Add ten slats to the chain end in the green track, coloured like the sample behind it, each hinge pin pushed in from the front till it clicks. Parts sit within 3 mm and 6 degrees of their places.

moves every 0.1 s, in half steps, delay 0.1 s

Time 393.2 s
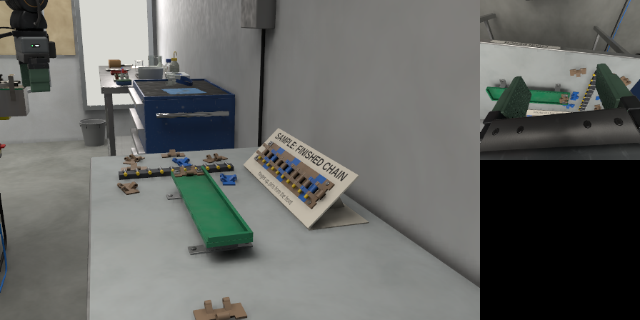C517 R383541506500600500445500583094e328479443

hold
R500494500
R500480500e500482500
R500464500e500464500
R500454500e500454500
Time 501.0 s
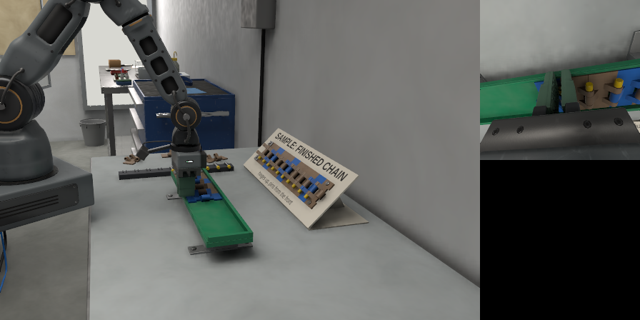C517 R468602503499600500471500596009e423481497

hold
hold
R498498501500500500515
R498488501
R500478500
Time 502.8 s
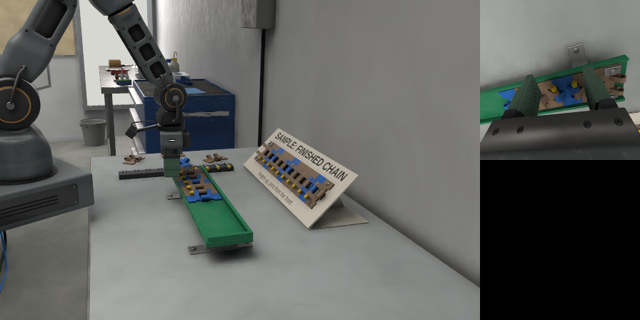C517 R455596529500600499485501599063e412476508

R440506619502518499500
R438508620502518499500
R437510618501518502500
R440510619501518502500
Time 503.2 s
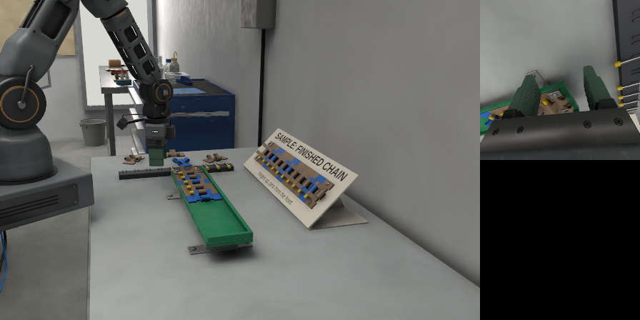C517 R442597554500600499498501600063e407478520

R440510619501518502500
R438512617502518499500
R438516617502518499500
R440516619501518502500
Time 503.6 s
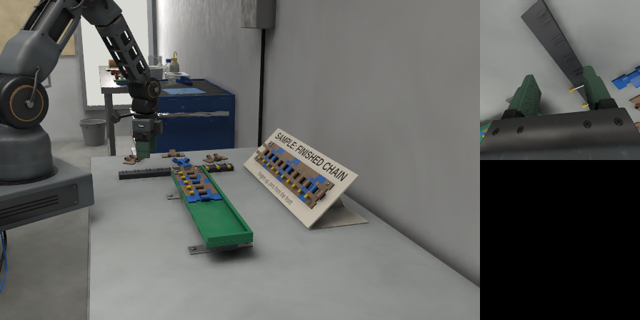C517 R429599579500600499511501599063e402483533

R441518618501518502500
R442522612503518501500
R450524598502516499500
R460526581500512500500
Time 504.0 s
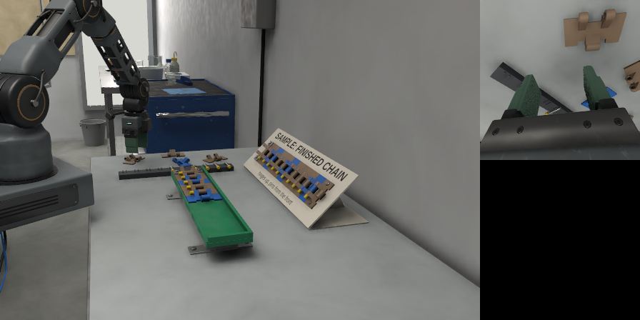C517 R416603603500600500524500597063e396493547

R474526555501508502500
R485524532
R493516512503502501500
hold
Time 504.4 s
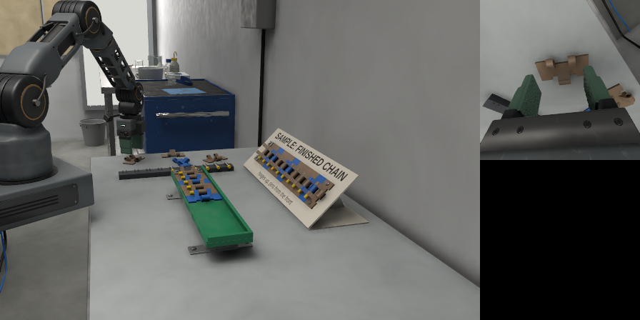C517 R410608616499600500530501595063e394502554

R502500499500500500500
hold
hold
R503516501500500500494
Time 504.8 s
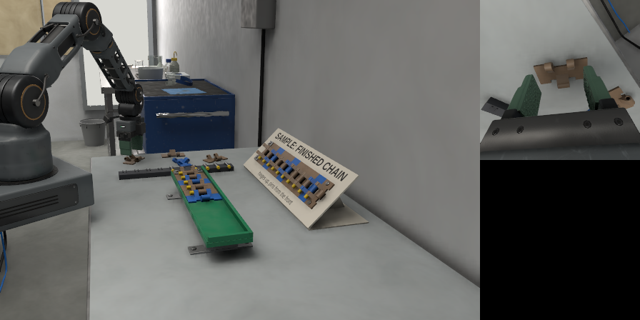C517 R410609616499600500530500595063e394503555

R506530501499502498490
R506530501
R503520501500500500460
R500508500502500499460
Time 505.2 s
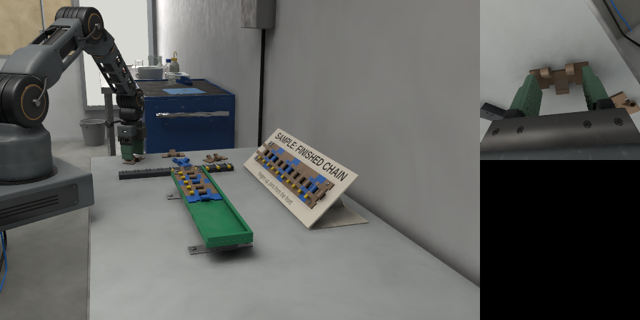C517 R411613616500600499531501595055e394506557

R500504500500500500460
R499502498500500500490
R501498497500500500490
R504482492500502500490
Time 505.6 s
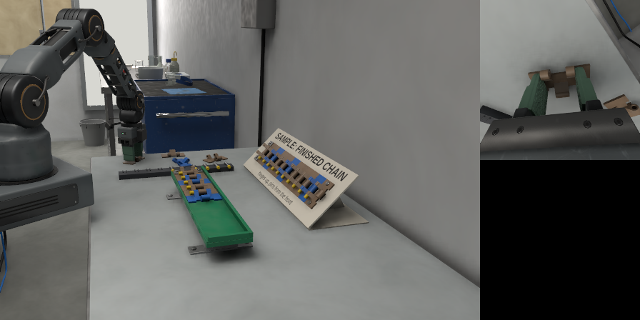C517 R411614616500600500531500595042e394506557

R511464483500504500500
R527450454500510500500
R545448423500516500500
R556454400500522500500
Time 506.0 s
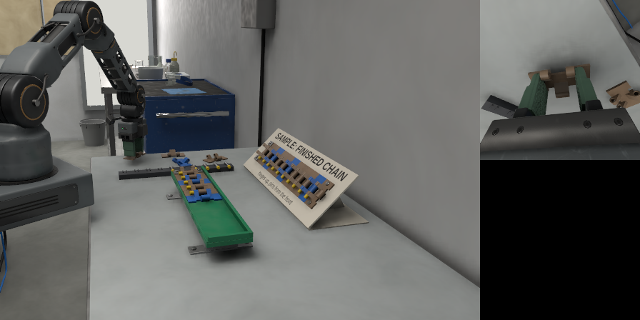C517 R413608611500600500534500594042e395500553

R561462393500524500500
R563470392498524501500
R563476389498524501500
R565480388499524498500
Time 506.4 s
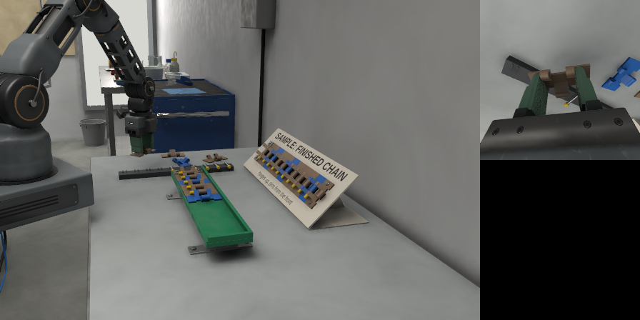C517 R426600590500600500549500587042e400487539

R565482388499524498500
R563484389498524501500
R565486388498524501500
R565488388499524498500
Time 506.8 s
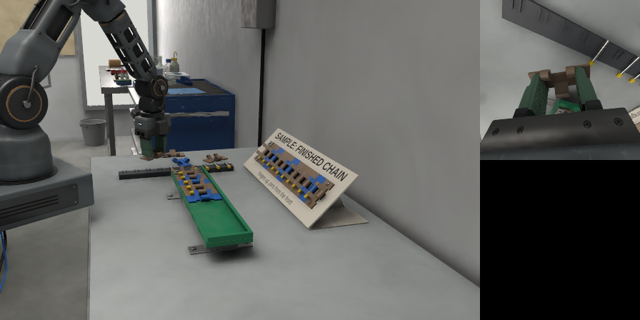C517 R439596566500600500564500577042e405480525

R564490386499526498500
R564492386497526499500
R567494387498524501500
R567496387500524500500
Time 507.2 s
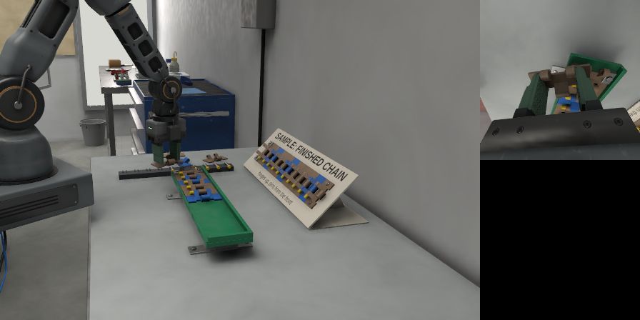C517 R452593542500600500577500564042e410477513

R567496387499524498500
R565498385497524499500
R567500387497524499500
R565504388499524498500
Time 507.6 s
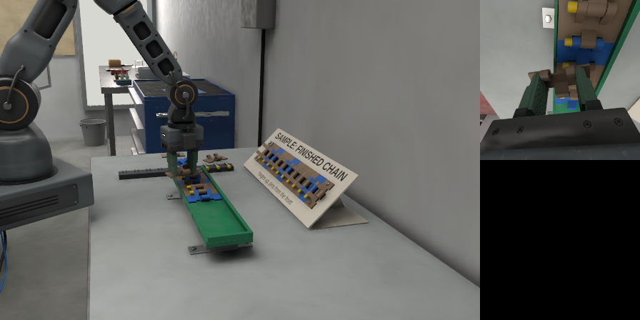C517 R466593518500600500587500549042e415477502

R563508392499524498500
R554514404500522500500
R545518423498516501500
R529522450497510499500
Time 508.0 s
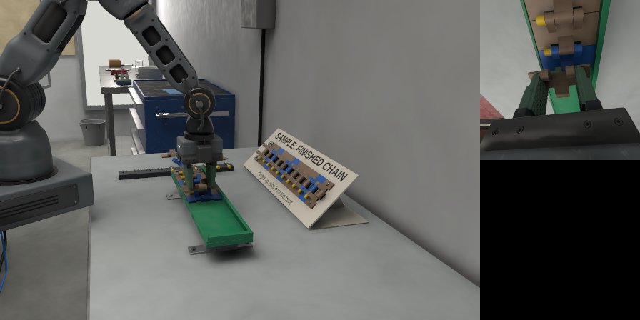C517 R478594496500600501594500533042e423481493

R517522475499506498500
R508514490
hold
hold
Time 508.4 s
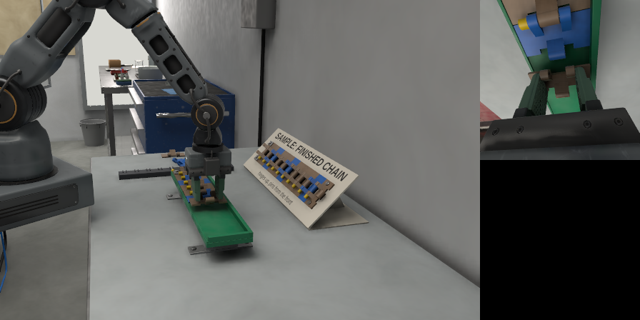C517 R482598489500600500596500528042e427484490

hold
R501506502500498500500
R502512503
R503512505
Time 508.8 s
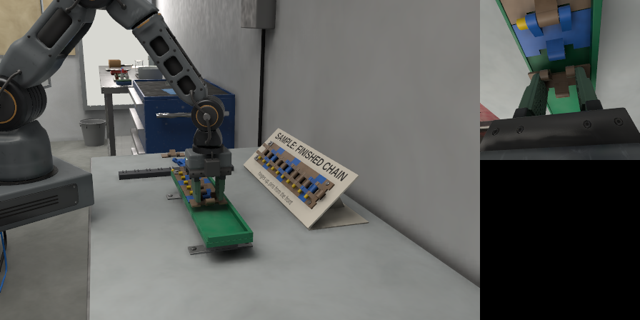C517 R482599489500600500596500529042e428484490

R502510506
R500508507
R498508511
R497506514
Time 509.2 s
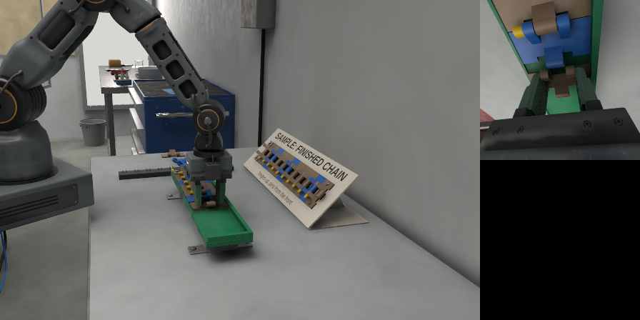C517 R483601490500600500596500529042e429486490

R495504515
R498502511
R498500508
hold
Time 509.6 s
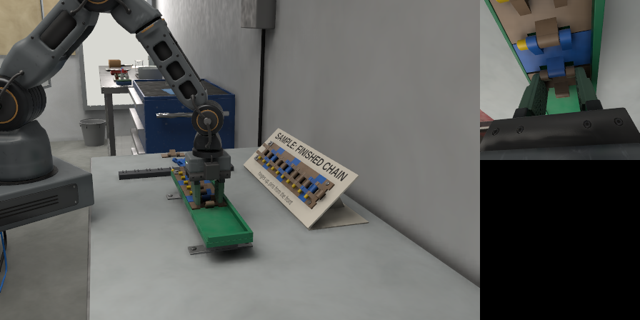C517 R482602493500600500596500529042e429486492

hold
hold
R500500500500500500511
hold
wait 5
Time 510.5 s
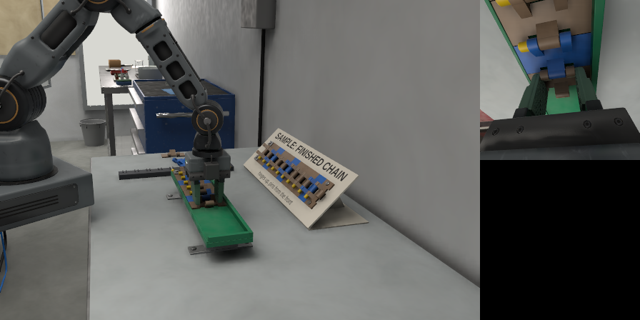C517 R482602493500600500596500529043e429486492

hold
R500490500
R500472500
R494462513500484500500
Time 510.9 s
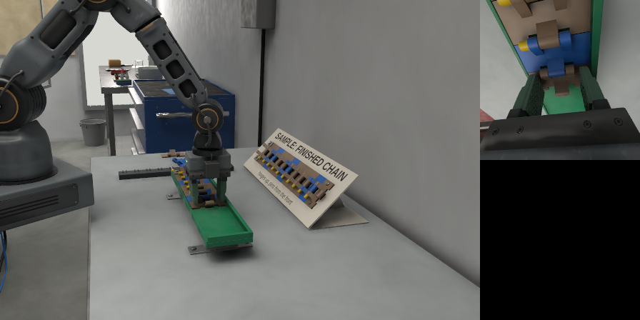C517 R482600493500600500596500529053e429485492

R485466536500458500500
R477478563500432500478
R472484581500412500500
R467488589501402502500
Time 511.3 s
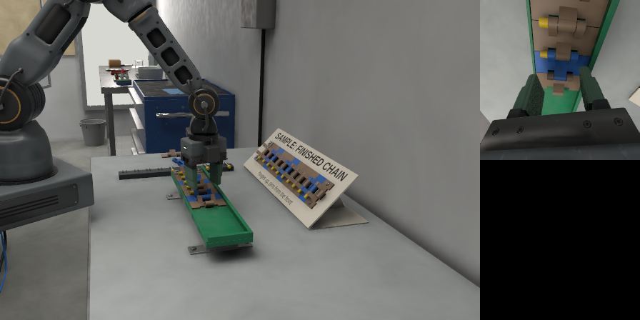C517 R478594503500600500579500561053e423481495

R466492590501398502500
R464496591501398502500
R465496592500398500500
R467498591500398500500
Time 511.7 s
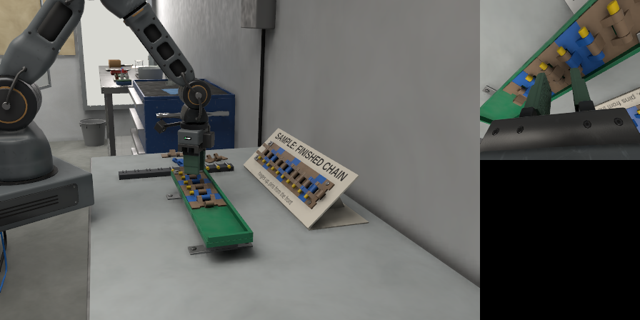C517 R471593522500600499516501599031e419479503

R466500590503398501500
R466504590501398502500
R466506590501398502500
R465510592501398502500
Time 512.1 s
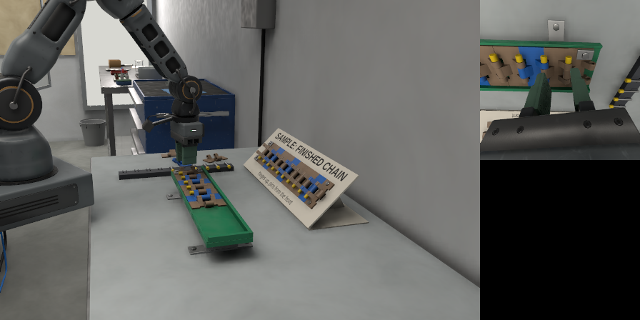C517 R464593541500600499444501583031e415479512

R467512591503398501500
R466518590503398501500
R467524589501400502500
R469534580500408500500
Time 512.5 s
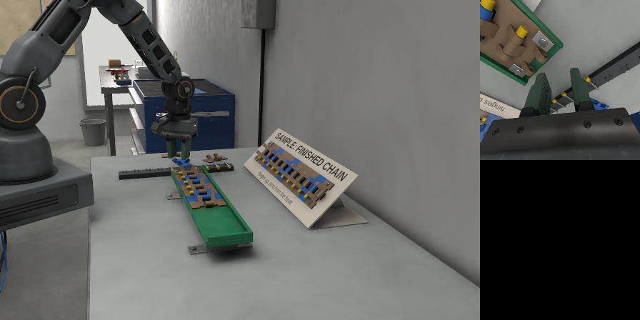C517 R456596561500600500402500521031e414483522

R475544567502424499500
R482544545503448501500
R492538524501472502500
R498526508500490500500
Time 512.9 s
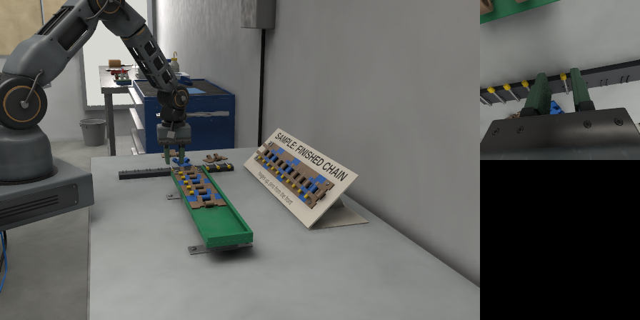C517 R451605573500600500404500473031e415490532

R498512501
hold
hold
R502500499
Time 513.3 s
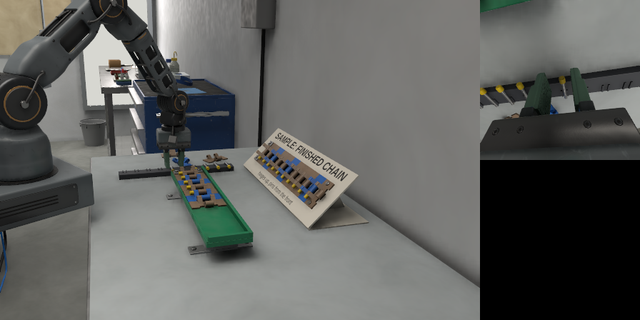C517 R451607574500600500404500471031e416492534

hold
hold
R502500499
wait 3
R499518498500500500493
R498532497500500500492
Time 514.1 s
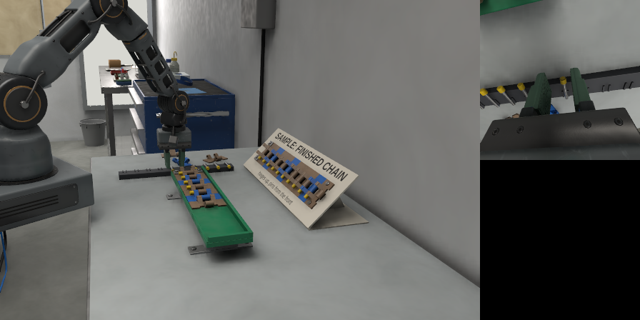C517 R452607574500600500404500471031e416492534

R499530498
R500516500
R500506500502500499473
hold
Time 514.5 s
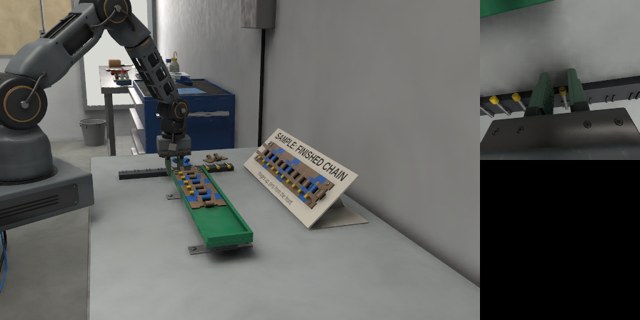C517 R451613573500600500404500471018e417495536

hold
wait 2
R500498500
R500490500
R499478498
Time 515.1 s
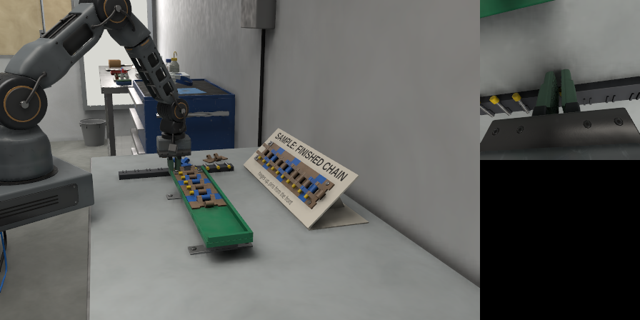C517 R451613573500600500404500471009e417495536

R499458488498506501500
R501440473498514501500
R504432437500534500500
R504438401500552500500
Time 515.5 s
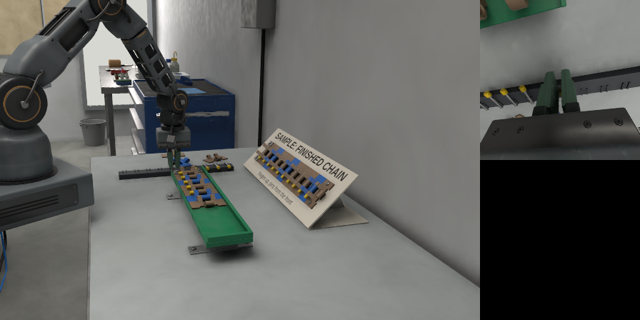C517 R451604571500600500403500475009e415489531

R506454379500564500500
R506472371498570501500
R507486369498572501500
R507494366498572501500
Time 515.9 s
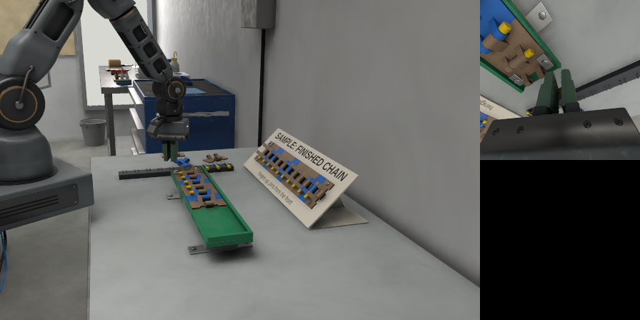C517 R452594547500600501402500519009e410478516

R507502366498572501500
R507508366497574499500
R510514366497574499500
R509520369497570499500
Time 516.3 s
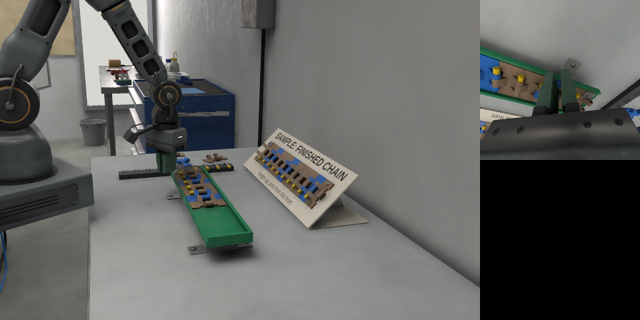C517 R454594519500600501425499566009e410474502

R511526382498564501500
R512528401498554501500
R515528435499536498500
R517526467499520498500
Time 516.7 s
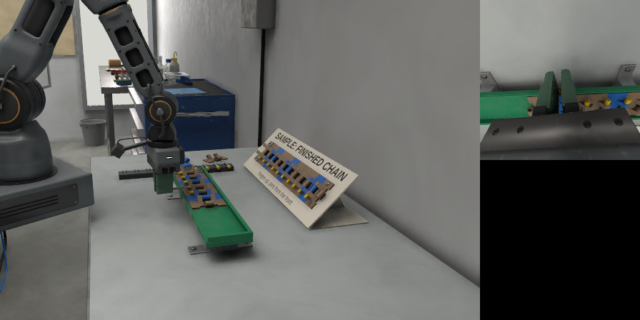C517 R456599495499600501463499593009e414475492

R515516490
R512506499
R508500502
R508500502
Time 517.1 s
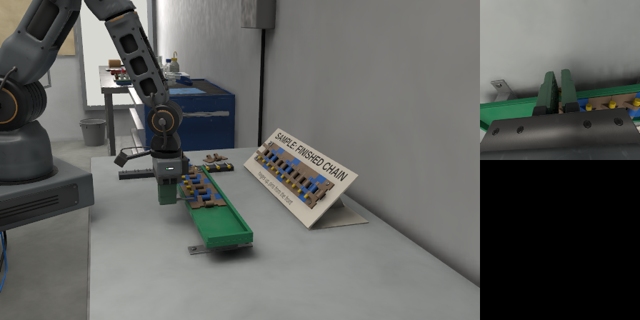C517 R459602491500600500471500596009e419478490

R509500503
R509500503
R509500503
R508500502
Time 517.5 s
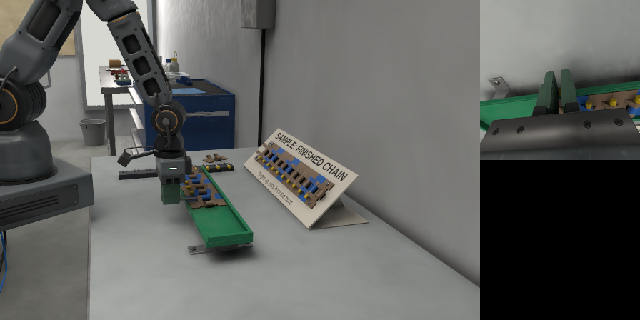C517 R461602491500600500471500596009e419478491

R506500501
hold
hold
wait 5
R507500503
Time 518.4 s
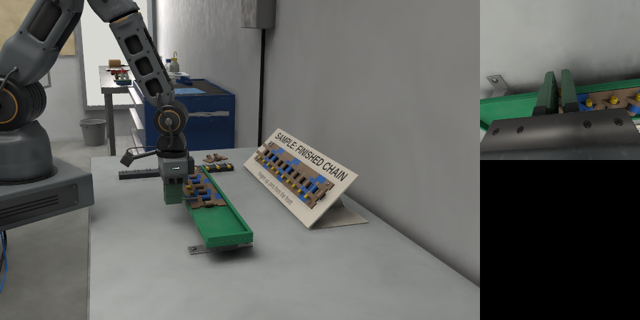C517 R462602491500600500471500596009e420479491

R515500505
R522500507
R527500508
R530500509
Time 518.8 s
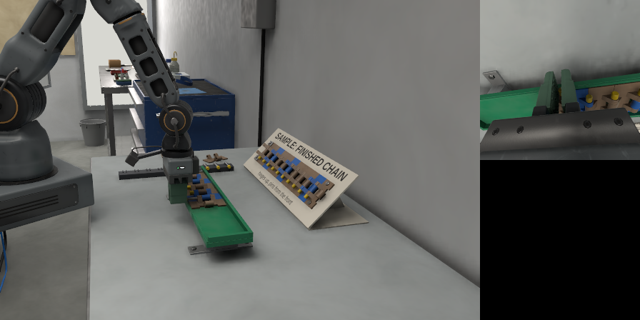C517 R465602493500600500471500596009e421480491

R533500510
R533500510
R530500509
R520500506
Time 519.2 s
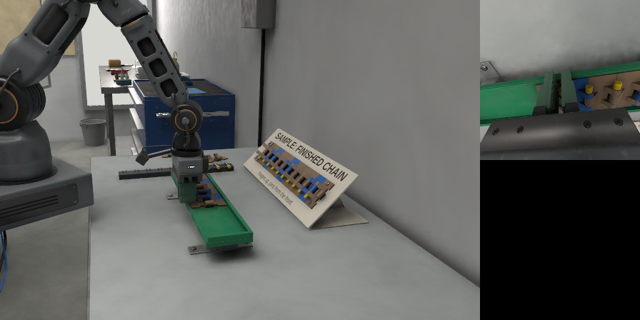C517 R470602494499600500471500596009e424482492

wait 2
R514500503
R508500502
R503500501501500497510
R502500499501500497509
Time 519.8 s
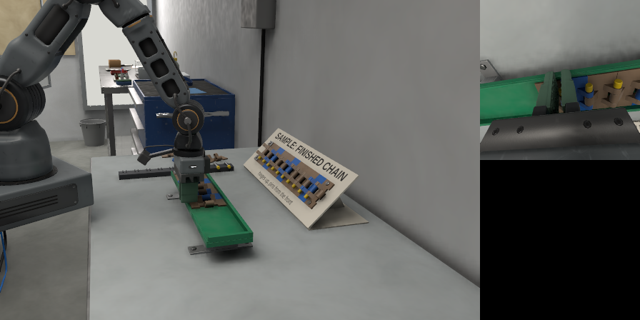C517 R470602494499600500471500596009e424482492

hold
hold
hold
hold
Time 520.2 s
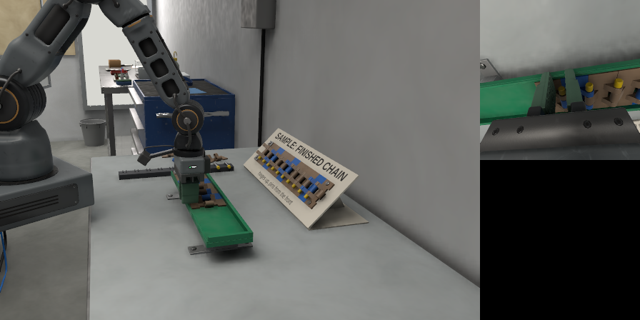C517 R471602494500600500471500596018e424482492

R500498500500500500515
R500488500
R500478500
hold
R500494500
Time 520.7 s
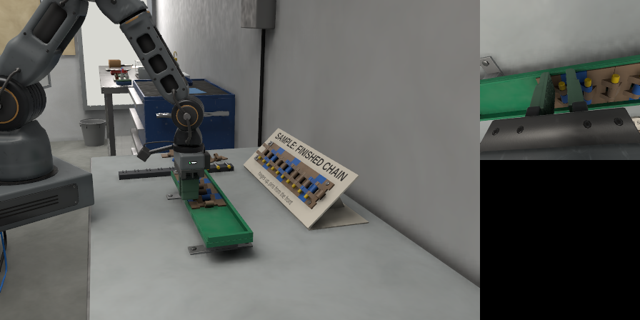C517 R471599494500600500471500596025e422480492

R500500500
hold
hold
hold
R497486514500496500530
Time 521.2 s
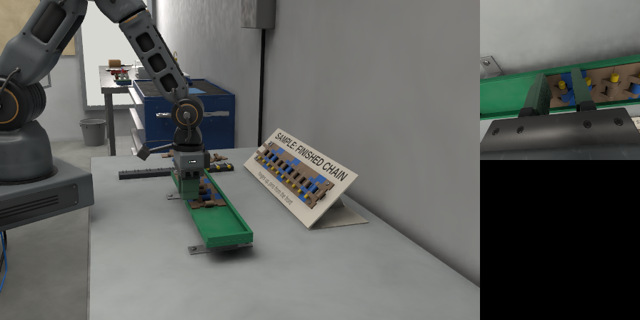C517 R471599494500600500471500596033e422480492

R493474536500490500500
R485474575500478500500
R480484607500466500500
R474492625500460500500
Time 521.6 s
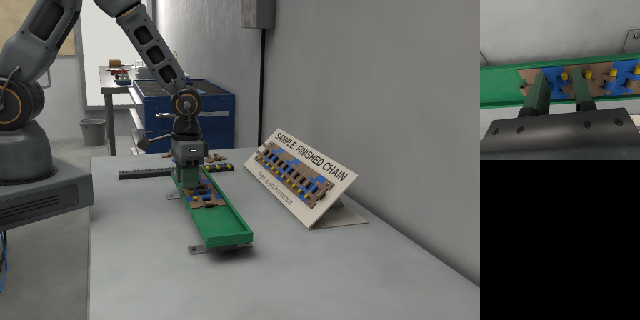C517 R468595505500600500460500592038e418478496

R473496630500458500500
R472500631500456500500
R473504633501456502500
R473506633503458501500
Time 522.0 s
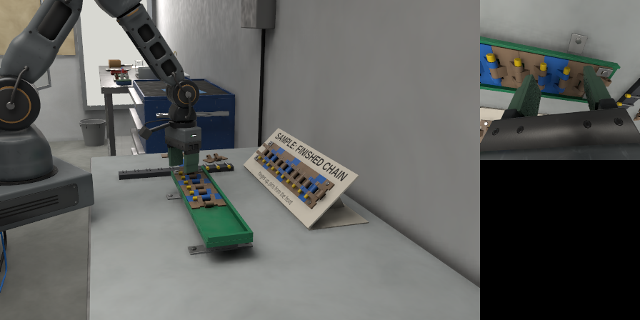C517 R463594532500600499434501575063e415478508

R472506631503458501500
R472508631500456500500
R473510633500456500500
R473512633503458501500
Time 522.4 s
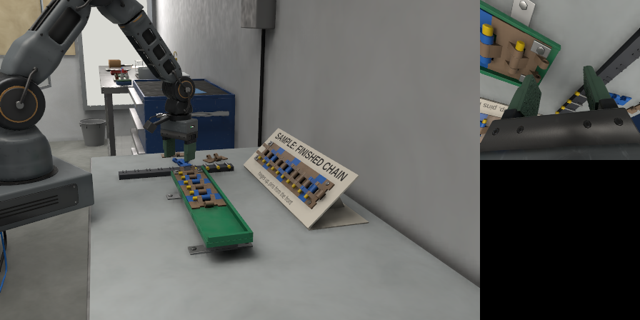C517 R457595560500600499414501551063e414482521

R472512631503458501500
R473514630501458502500
R474516632500458500500
R474518632502458499500
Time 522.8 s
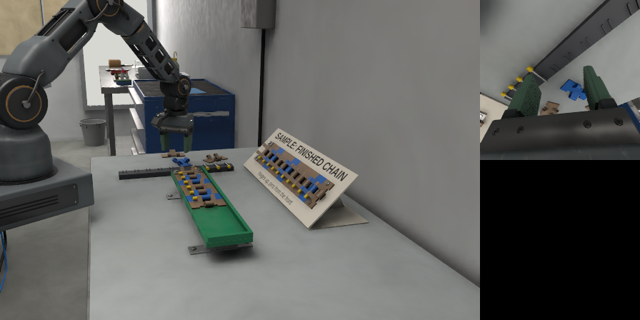C517 R451598588500600499403500523063e413491536

R472518631503456501500
R472522629501458502500
R474526625500460500500
R479528610502464499500
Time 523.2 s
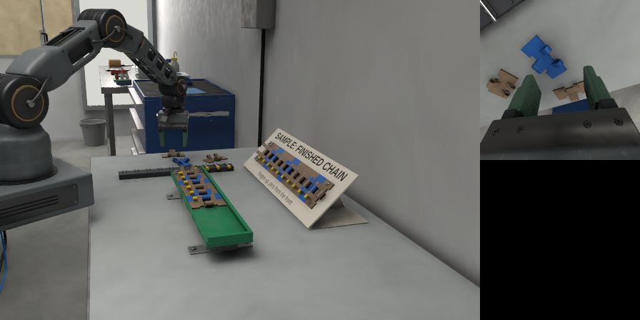C517 R446602615500600499400500492063e411507550

R482528589503470501500
R488528558503480501500
R495528532500490500500
R500518514500496500500
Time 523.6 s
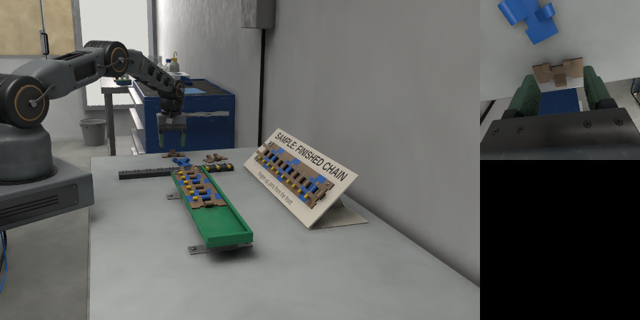C517 R442608632500600500404500474063e409527560

hold
hold
hold
R503514501502500499494
R504528502502502499490
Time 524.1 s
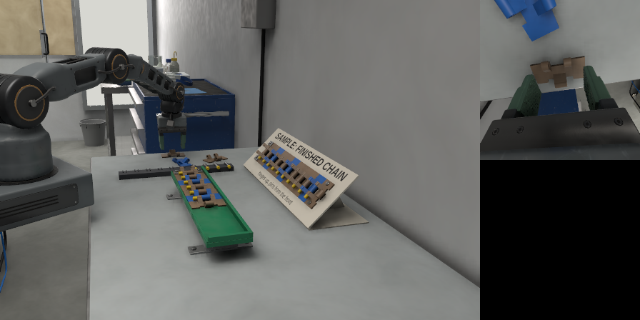C517 R442609633500600500404500473063e409531561

R503528501
R502520499500500500460
R502508499500500500460
R500504500500500500460
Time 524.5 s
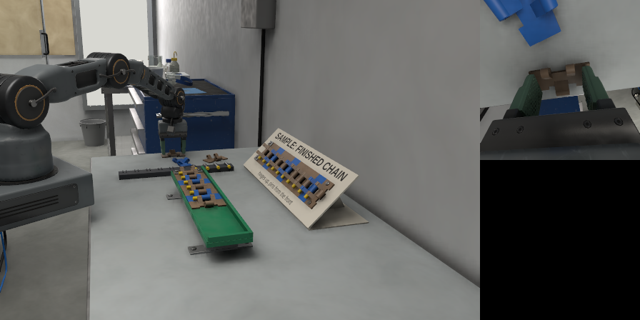C517 R442614633500600500404500473055e409535561

R500500500500500500460
R500500500500500500490
R500500500500500500490
R499498498500500500490
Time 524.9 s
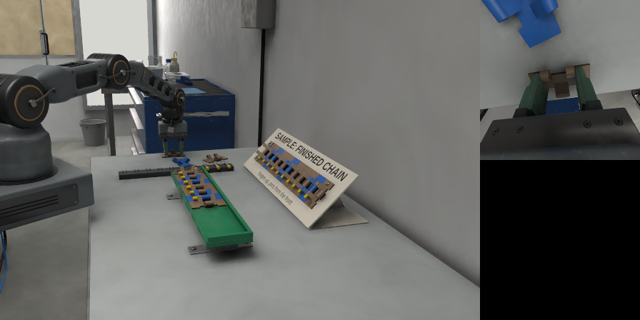C517 R443615633500600500404500473042e409535561

R501482494500504500500
R505462482500510500500
R516446451502530499500
R526442416500548500500
